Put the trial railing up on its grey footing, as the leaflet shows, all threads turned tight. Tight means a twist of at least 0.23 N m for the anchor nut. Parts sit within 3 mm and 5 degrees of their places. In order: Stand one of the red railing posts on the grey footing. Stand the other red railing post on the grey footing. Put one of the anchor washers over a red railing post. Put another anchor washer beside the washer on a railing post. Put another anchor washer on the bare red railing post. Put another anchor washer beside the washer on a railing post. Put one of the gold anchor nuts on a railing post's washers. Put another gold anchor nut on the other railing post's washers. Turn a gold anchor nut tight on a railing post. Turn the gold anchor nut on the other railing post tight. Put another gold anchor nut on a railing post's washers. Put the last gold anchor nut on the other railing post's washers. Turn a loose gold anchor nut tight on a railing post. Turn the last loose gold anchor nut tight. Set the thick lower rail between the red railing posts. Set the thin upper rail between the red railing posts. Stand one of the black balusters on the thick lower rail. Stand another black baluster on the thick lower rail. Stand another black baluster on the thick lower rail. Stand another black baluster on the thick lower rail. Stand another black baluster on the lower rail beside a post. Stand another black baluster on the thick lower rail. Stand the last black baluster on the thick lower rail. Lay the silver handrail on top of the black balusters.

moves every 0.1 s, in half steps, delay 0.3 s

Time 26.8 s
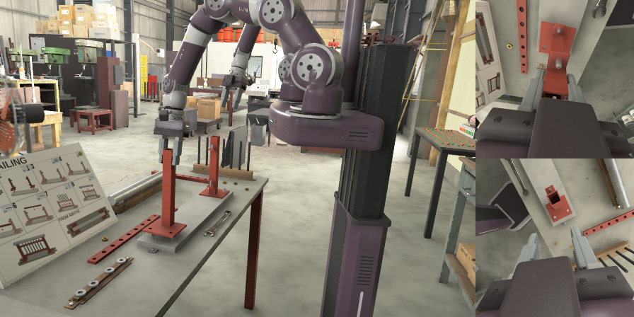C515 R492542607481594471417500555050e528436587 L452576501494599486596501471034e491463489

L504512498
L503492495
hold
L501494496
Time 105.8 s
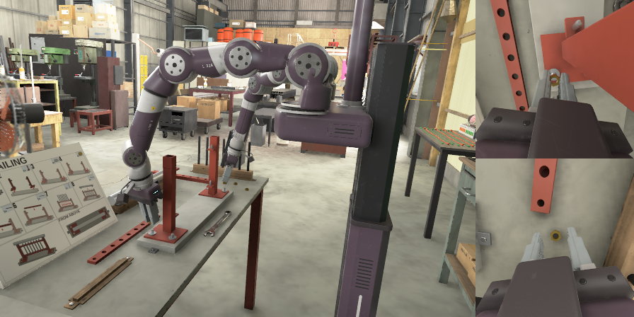C515 R490633648473596499498500600040e525517621 L441621495515596524584500446016e464504476

hold
hold
R501498498502500501460
hold
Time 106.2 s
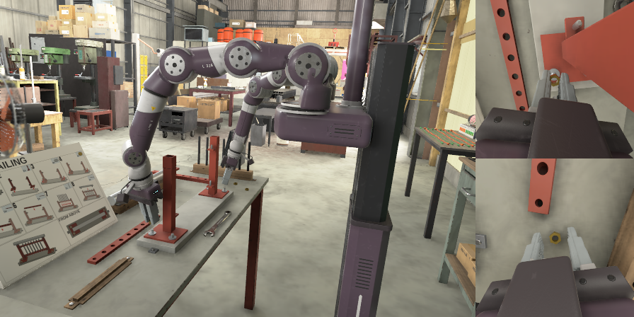C515 R490636648473596499498500600040e526520621 L441621495515596524584500446016e464504476

hold
hold
hold
hold
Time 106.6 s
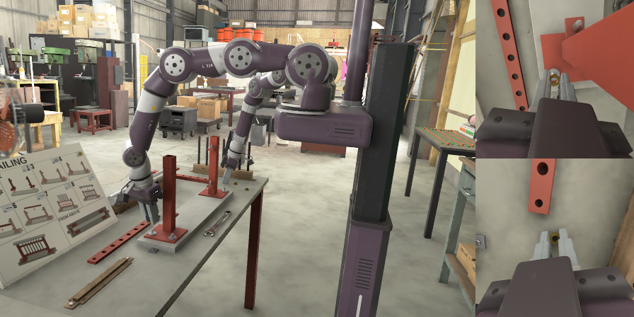C515 R490636648472596500498499600016e526520621 L441621495515596524584500446016e464504476

R499478487501488498500
R493460474502474497500
R488458456503456492500
R483464443504440491500
R481468439503434492500
R480472436500430493500
